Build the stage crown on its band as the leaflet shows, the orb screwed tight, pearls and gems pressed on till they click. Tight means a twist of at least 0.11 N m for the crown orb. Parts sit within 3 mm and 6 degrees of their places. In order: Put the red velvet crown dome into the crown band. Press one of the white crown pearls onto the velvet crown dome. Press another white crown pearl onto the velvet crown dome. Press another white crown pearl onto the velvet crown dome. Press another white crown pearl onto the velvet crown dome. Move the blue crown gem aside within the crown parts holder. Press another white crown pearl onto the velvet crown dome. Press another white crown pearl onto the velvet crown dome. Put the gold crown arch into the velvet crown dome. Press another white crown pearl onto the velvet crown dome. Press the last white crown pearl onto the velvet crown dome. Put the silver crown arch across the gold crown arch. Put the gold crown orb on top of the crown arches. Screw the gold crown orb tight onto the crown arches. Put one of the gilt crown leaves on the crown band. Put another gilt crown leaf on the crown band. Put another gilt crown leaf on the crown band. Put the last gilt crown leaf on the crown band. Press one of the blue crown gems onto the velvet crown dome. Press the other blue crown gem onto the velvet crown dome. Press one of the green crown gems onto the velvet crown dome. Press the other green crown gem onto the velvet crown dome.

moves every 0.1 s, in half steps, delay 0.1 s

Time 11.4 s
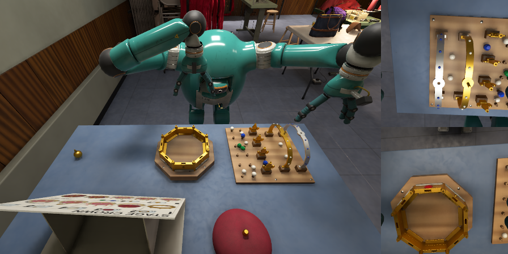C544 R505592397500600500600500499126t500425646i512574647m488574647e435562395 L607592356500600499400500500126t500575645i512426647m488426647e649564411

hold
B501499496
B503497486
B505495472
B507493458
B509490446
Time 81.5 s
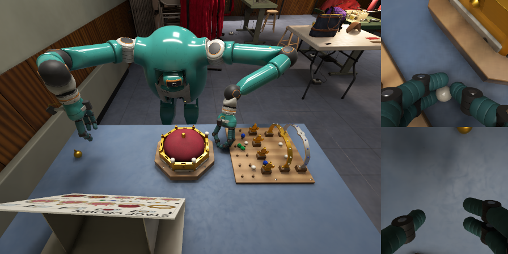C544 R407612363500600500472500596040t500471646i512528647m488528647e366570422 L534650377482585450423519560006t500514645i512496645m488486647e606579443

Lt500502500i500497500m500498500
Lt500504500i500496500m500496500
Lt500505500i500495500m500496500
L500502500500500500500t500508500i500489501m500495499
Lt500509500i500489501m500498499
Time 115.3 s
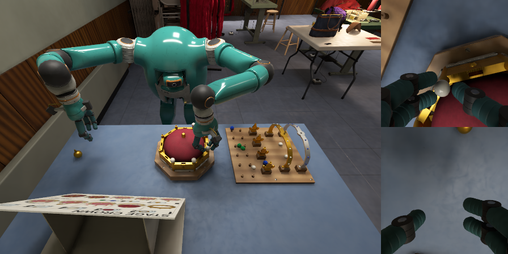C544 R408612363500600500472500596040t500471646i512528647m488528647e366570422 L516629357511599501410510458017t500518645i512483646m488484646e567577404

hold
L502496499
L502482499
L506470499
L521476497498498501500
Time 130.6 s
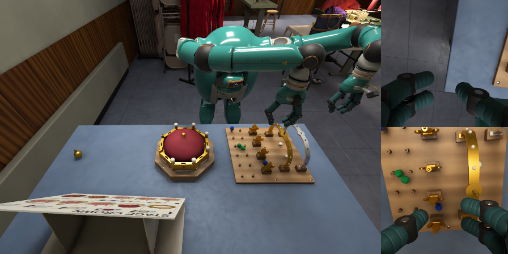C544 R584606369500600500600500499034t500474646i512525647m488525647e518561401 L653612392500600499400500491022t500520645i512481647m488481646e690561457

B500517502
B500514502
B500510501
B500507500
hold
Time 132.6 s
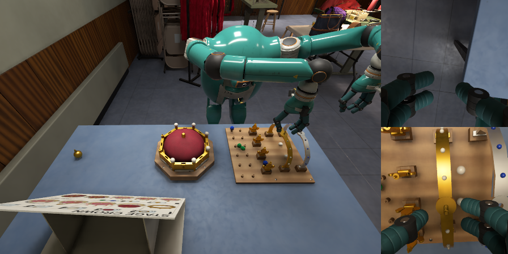C544 R594618370500600500600500500034t500474646i512525647m488525647e526567399 L663612393500600499400500491022t500520645i512481647m488481646e700561458

R500530500
R500516500
hold
hold
Rt500505500i500495500m500495500
hold
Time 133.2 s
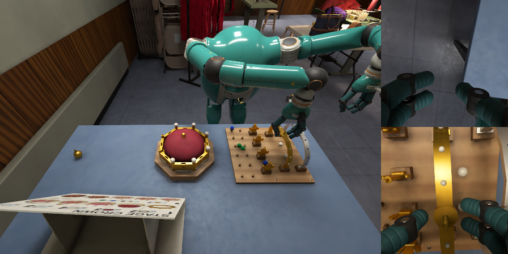C544 R594624370500600500600500500034t500474646i512525647m488525647e525571399 L663612393500600499400500491022t500520645i512481647m488481646e700561458

Rt500505500i500495500m500495500
Rt500505500i500495500m500495500
Rt500505500i500495500m500495500
Rt500505500i500495500m500495500
Rt500500499i500499500m500495500
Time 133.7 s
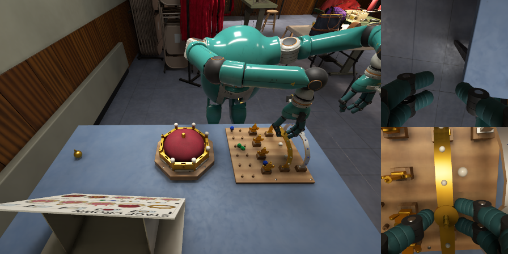C544 R594624370500600500600500500020t500481646i512518647m488518647e525571399 L663612393500600499400500491022t500520645i512481647m488481646e700561458

Rt500504498i500497499m500497499
Rt500510496i500493497m500494497
Rt500515494i500490496m500491496
Rt500512496i500492497m500493497
hold
Ri500492497
Ri500491497m500492497
hold
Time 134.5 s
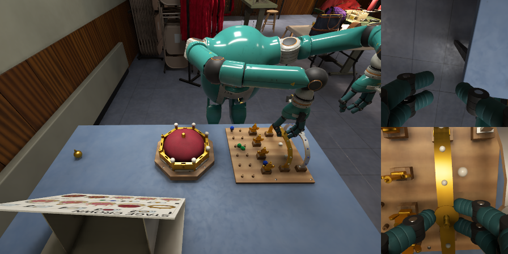C544 R594624370500600500600500500017t500483645i512517646m488517646e525571398 L663612393500600499400500491022t500520645i512481647m488481646e700561458

R500492500t500511496
R500476500t500512496m500491497
R496458500i500490497e494474505
R487446500e489464505
R468444502t500514494i500489496m500490496
R444446502i500488495m500489496
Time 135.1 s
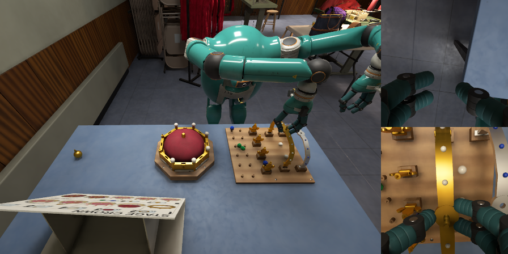C544 R592616370500600500600500500017t500483645i512517647m488516646e524566399 L663612393500600499400500491022t500520645i512481647m488481646e700561458

R419450502
R404454503
R396460504e400482503
R393462503500498500500e401482511
R392462504e402484517
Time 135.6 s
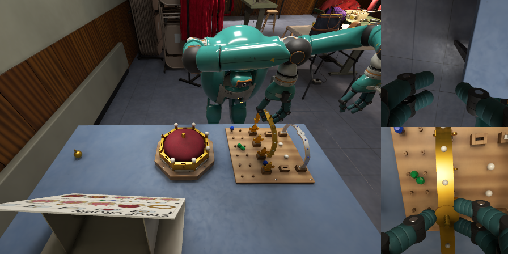C544 R571603371500600500600500500017t500483645i512517646m488516646e503560399 L663612393500600499400500491022t500520645i512481647m488481646e700560458

R390464505e405484524
R390462505e409468536
R392466504e415472540
R392460504e420480542
R391466503e425484546
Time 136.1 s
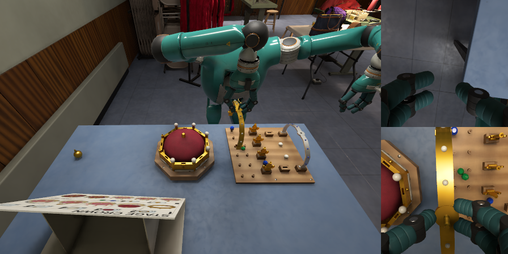C544 R541593373501600499600499501017t500483645i512517646m488516646e477554407 L663611393500600499400500491022t500520645i512481647m488481646e700561458

R391464503e430478553
R392464504e436484552
R399468505e444494546
R410476505e454500539
R428484503
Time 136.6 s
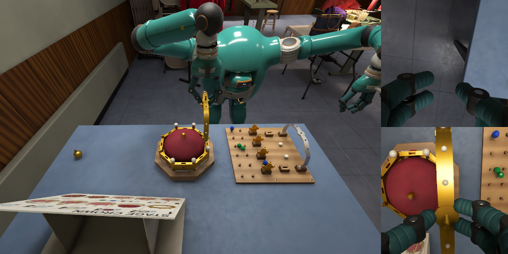C544 R511584374501600499600499501017t500483645i512517646m488516646e458550420 L663612393500600499400500491022t500520645i512481647m488481646e700561458

R445494501
R465502501
R480506500
R491506500
R497504499
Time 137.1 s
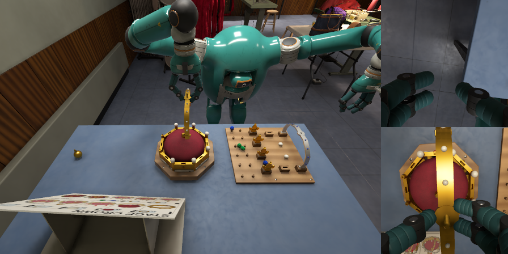C544 R498582374500600499600500501017t500483645i512517646m488516646e451551426 L663612393500600499400500491022t500520645i512481647m488481646e700561458

hold
hold
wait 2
B500497499
B500492498
B500487497
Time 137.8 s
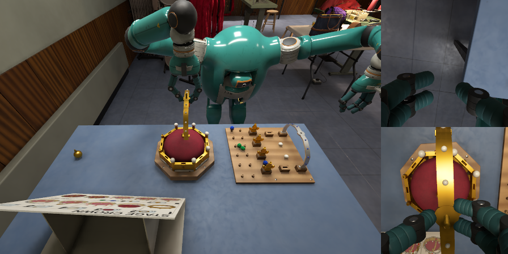C544 R497583374500600499600500500017t500483645i512517646m488516646e451552426 L663612393500600499400500491022t500520645i512481647m488481646e699561458

B500483497
B500480496
B500477495
B500474495
R498500501 B501470494
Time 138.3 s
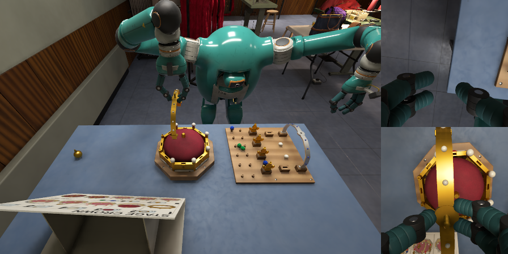C544 R486583375500600499600500499017t500483645i512517646m488516646e440552428 L651612391500600499400500492022t500520645i512481647m488481646e689561456

B501468493
B500466493
B500464493
B500463493
B500463492
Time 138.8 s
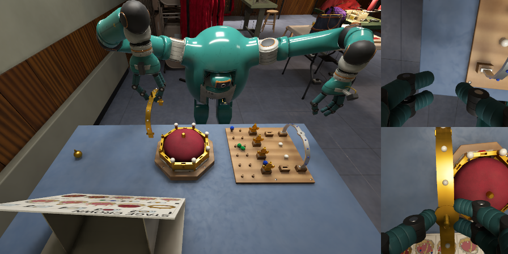C544 R465583377500600499600500497017t500483645i512517646m488516646e420552431 L631612389500600499400500495022t500520645i512481647m488481646e670561453

B500462492
B500462492
B500463492
B500464492
B500466493
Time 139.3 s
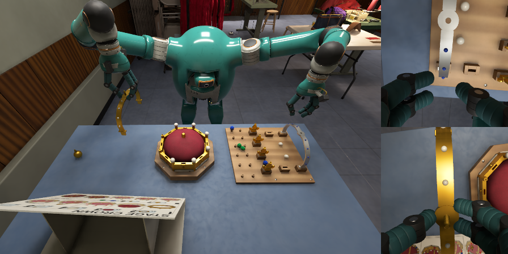C544 R441583381500600499600500493017t500483645i512517646m488516646e398552436 L607612387500600499400500498022t500520645i512481647m488481646e648561450

B501468494
B501470494
B500473494
B500476495
B500480496
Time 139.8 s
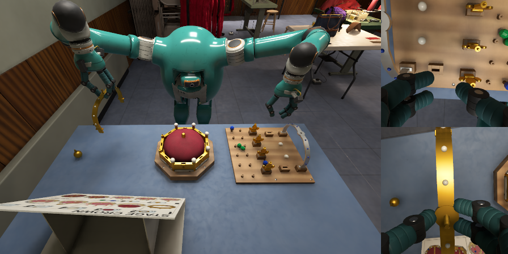C544 R420583383500600500600500491017t500483645i512517646m488516646e379552440 L587612386500600499400500500022t500520645i512481647m488481646e630561448

B500483497
B500487497
B500491498
hold
hold
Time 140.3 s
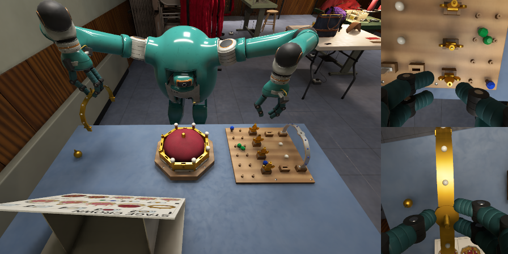C544 R411583385500600499599500490017t500483645i512517646m488516646e370552442 L577612386500600499400500501022t500520645i512481647m488481646e621561447

hold
L504496498500504500500
L504490498499512498500
L512496497499524498500
L520508495499536498500
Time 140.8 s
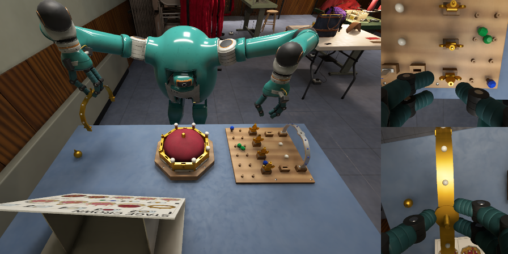C544 R411583385500600499599500490017t500483645i512517646m488516646e370552442 L577611386500600499400500506022t500520645i512481647m488481646e621561447

L528522494498550496500
L533532491499560494500
L535538490499566494500
L534542488499568494500
L537544489501568493500
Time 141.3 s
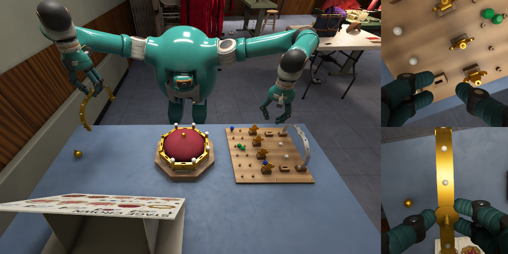C544 R411583385500600499599500490017t500483645i512517646m488516646e370552442 L585617383504600497414505551022t500520645i512481647m488481646e621561450

L537542489501570493500
L535542490501570493500
L535542490501566493500
L532540489503560492500
L529538491503552492500
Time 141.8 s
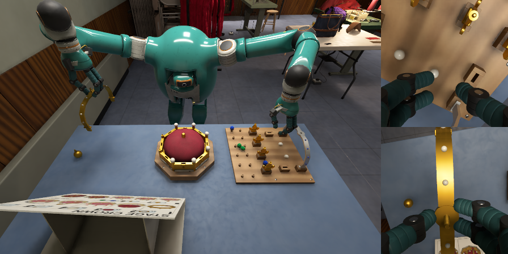C544 R411583385500600499599500490017t500483645i512517646m488516646e370552442 L595629380508600494463508592023t500520645i512481647m488481646e622562451

L522536494502540495500
L515530495501530497500
L512524497501518497500
L505518497499510498500
L502510499
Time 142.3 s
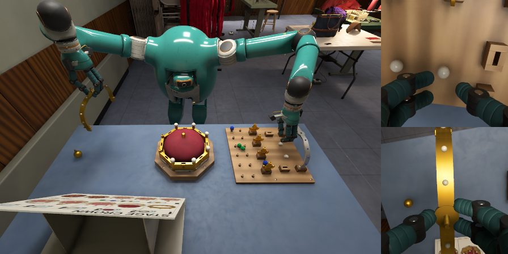C544 R411583385500600499599500490017t500483645i512517646m488516646e370552442 L601638379511599493497507600023t500520645i512481647m488481646e622563450

hold
hold
L500500500
L500502500
L500512500
L499524498
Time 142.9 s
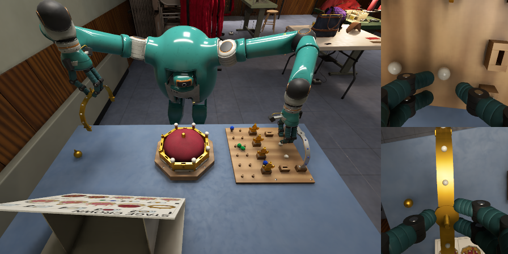C544 R411583385500600499599500490017t500483645i512517646m488516646e370552442 L601640378511599492498508600023t500520645i512481647m488481646e622564450

L501530497
L501530497
L501526497
L502518499
L502510499
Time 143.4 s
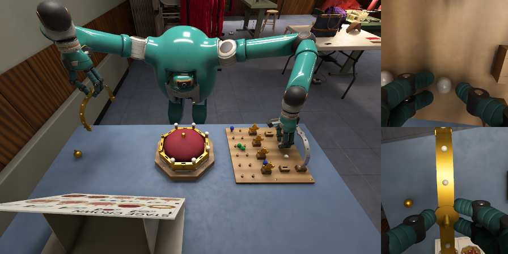C544 R411583385500600499599500490017t500483645i512517646m488516646e370552442 L601647378511599492499508600023t500520645i512481647m488481646e622566448

L500504500
L500502500502500499500
Lt500496500i500504500m500503500
Li500505500m500504500
Lt500496500i500505500
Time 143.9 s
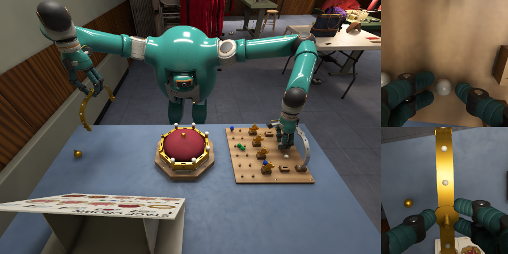C544 R411583385500600499599500490017t500483645i512517646m488516646e370552442 L601648378511599493499507600020t500519645i512482647m488482646e622566448

Lt500496500i500505500m500504500
Lt500496500i500505500m500504500
Lt500496500i500505500m500504500
Lt500501500i500501499m500504500
Lt500501500i500500499m500504500
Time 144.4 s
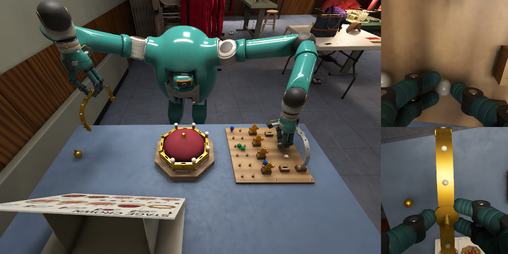C544 R411583385500600499599500490017t500483645i512517646m488516646e370552442 L601648378511599493499507600010t500515646i512488647m488487646e622566448

Lm500504500
Lm500502500
Lt500496499i500503499m500502499
Lt500492497i500506498m500504498
Lt500494498i500505499m500503499
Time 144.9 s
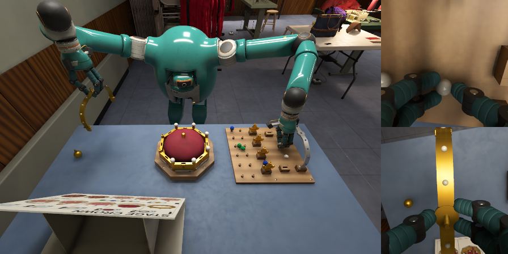C544 R411583385500600499599500490017t500483645i512517646m488516646e370552442 L601648378511599493499507600009t500515645i512488646m488490646e622566448

Li500504499
L500500500m500503498
Lt500494498i500505498m500505498
hold
L500498500t500493498i500506498
L498484501
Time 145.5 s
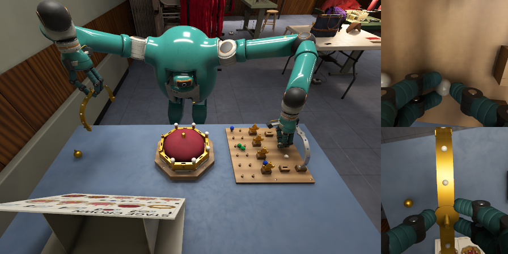C544 R411583385500600499599500490017t500483645i512517646m488516646e370552442 L601648378511599493499507600007t500514645i512489646m488490646e622566448

L495464503t500493497m500505498
L488446503i500506498m500506498
L477434502t500492497
L457432498500498500500i500507498
L438436494500496500500
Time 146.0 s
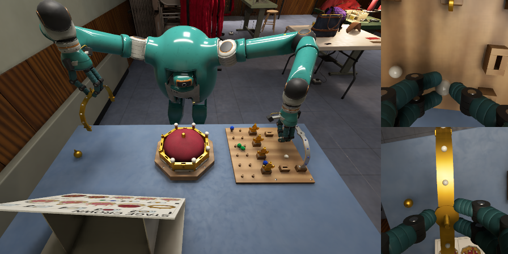C544 R411583385500600499599500490017t500483645i512517646m488516646e370552442 L598637378511599493498507600006t500513645i512489646m488490646e622564450

L418450490e488508459
L407464486500496500500t500491496i500507497m500507497e479512441
L394474481500496500500i500508497e471514428
L387482480500496500500
L382484480500496500500t500490496
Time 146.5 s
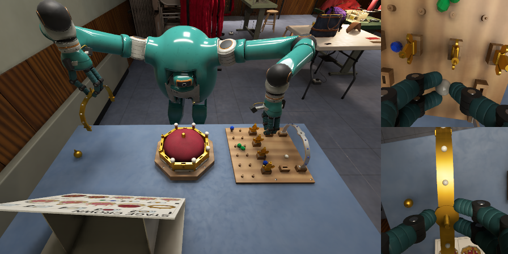C544 R411583385500600499599500490017t500483645i512517646m488516646e370552442 L575624376511599493495508600006t500513645i512489646m488491646e617566437

L382486478501496502500m500507497
L382486478501496502500
L382484478500494500500e422506419
L382484480e414502425
L382486480498496501500e406500431
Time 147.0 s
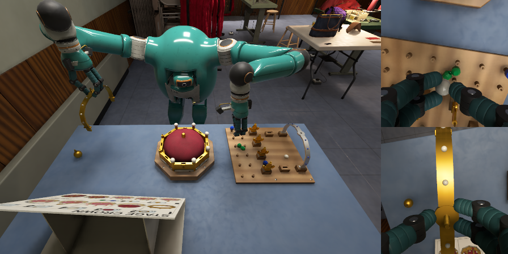C544 R411583385500600499599500490017t500483645i512517646m488516646e370552442 L543620370511599494491507599006t500513645i512489646m488491646e600570413

L384488479500496500500e404496441
L382484480500496500500e397480451
L382484480498496501500e395476461
L382484480498496501500e393482469
L382484480499496503500
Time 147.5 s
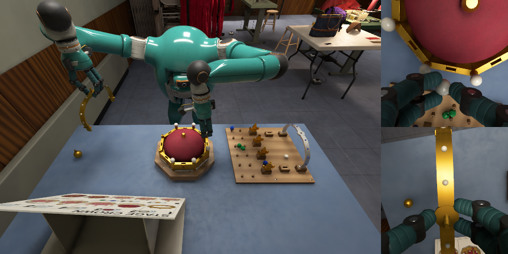C544 R411583385500600500599500490017t500483645i512517646m488516646e370552442 L511616365512599494487508599006t500513645i512489646m488491646e572567398

L384486479499496503500
L390492481498496501500
L397500482500496500500
L414512485498496501500
L433524489
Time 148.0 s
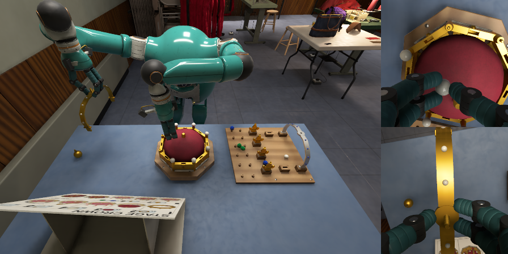C544 R411583385500600499599500490017t500483645i512517646m488516646e370552442 L480613360512599495483507598006t500513645i512489646m488491646e540566395

L456534492498498501500i500509496
L475538494
L489534496
L496524500
L500512500
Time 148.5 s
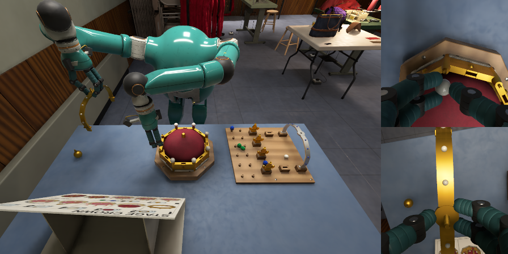C544 R411583385500600499599500490017t500483645i512517646m488516646e370552442 L469621358512599494481508598006t500513645i512490646m488491646e528570396

hold
hold
hold
L500504500
L500508500
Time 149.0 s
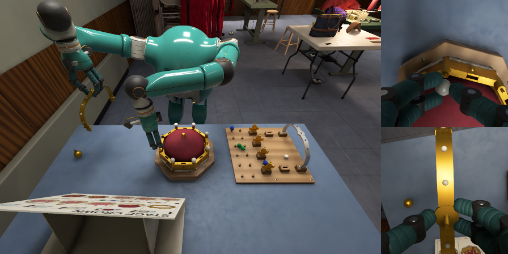C544 R411583385500600499599500490017t500483645i512517646m488516646e370552442 L469623358512599494481508598006t500513645i512490646m488491646e529571396

L500510500
L500512500
L500512500
L500510500
L500508500
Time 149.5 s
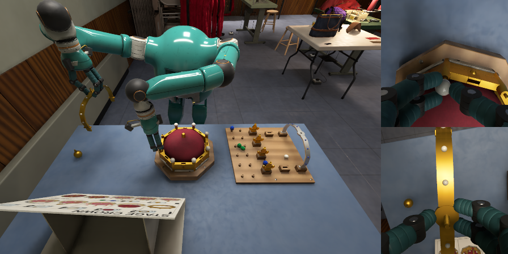C544 R411583385500600499599500490017t500483645i512517646m488516646e370552442 L469626358512599494481508598006t500513645i512490646m488491646e529572395

L500508500
L500508500
L500508500
L500508500
L500506500
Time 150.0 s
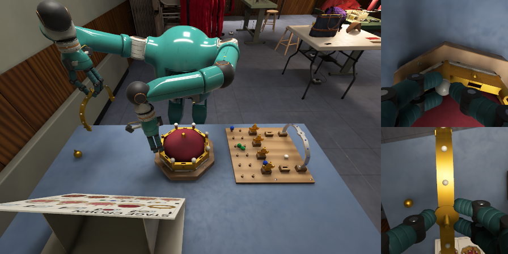C544 R411583385500600499599500490017t500483645i512517646m488516646e370552442 L469628358512599494481508598006t500513645i512490646m488491646e529573395

L500508500
hold
L500500500
hold
hold
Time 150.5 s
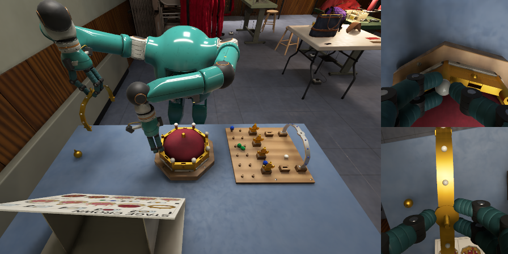C544 R411583385500600499599500490017t500483645i512517646m488516646e370552442 L469628358512599494481508598006t500513645i512490646m488491646e529574395

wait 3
Lt500492497i500507497m500505498
Lt500497499i500503499m500502499
Lt500501500i500499500m500499500
Lt500502500i500498500m500498500
Lt500503500i500497500m500497500
Lt500504500i500496500m500496500
Lt500506500i500493500m500492500
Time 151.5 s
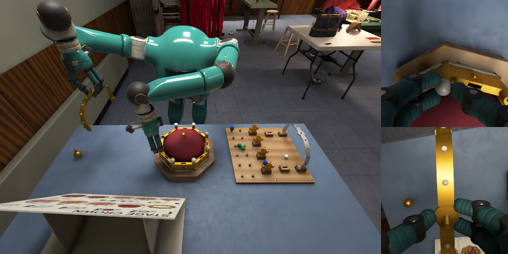C544 R411583385500600499599500490017t500483645i512517646m488516646e370552442 L469628358511599494481508598010t500515645i512488646m488488646e529574395

Lt500504500m500492500
Lt500502500m500495500
hold
L500498500
L500484500
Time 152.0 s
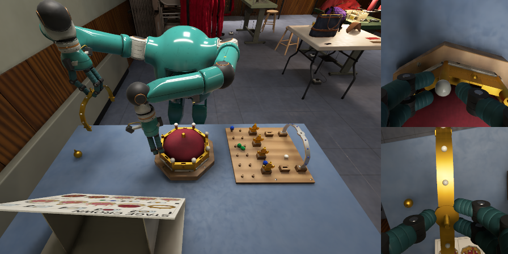C544 R411583385500600499599500490017t500483645i512517646m488516646e370552442 L469628358512599494481508598022t500520645i512481646m488481646e529574395

L500464500
L506448499
L518438500
L537444503
L556454502500502500500
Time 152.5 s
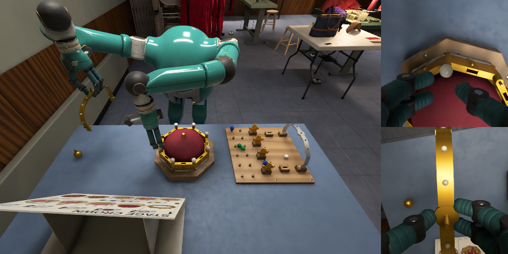C544 R411583385500600499599500490017t500483645i512517646m488516646e370552442 L471618358512599494481508598022t500520645i512481646m488481646e530568396

L580476502
L597494503502502499500e598488498
L610512504502504499500e605486504
L616520503e614494513
L622526505502502499500
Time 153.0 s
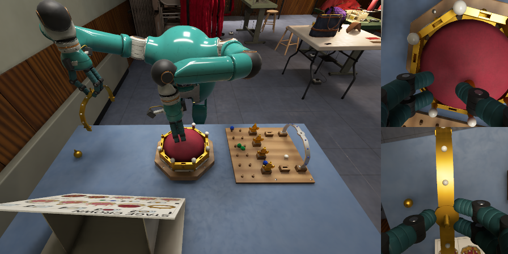C544 R411583385500600499599500490017t500483645i512517646m488516646e370551442 L493613358511599494483508598022t500520645i512481646m488481646e553564395

L622524505502504499500
L621524503
L621524503500502500500
L620526506501502502500
L621526508502504499500
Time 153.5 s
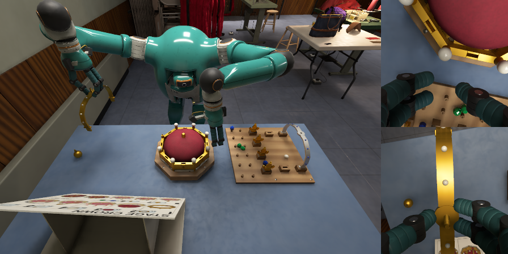C544 R411583385500600499599500490017t500483645i512517646m488516646e370552442 L526620359511599493486508599022t500520645i512481646m488481646e583566403

L622524505
L621524503500502500500
L619526504501502502500
L620526506500504500500
L622524505
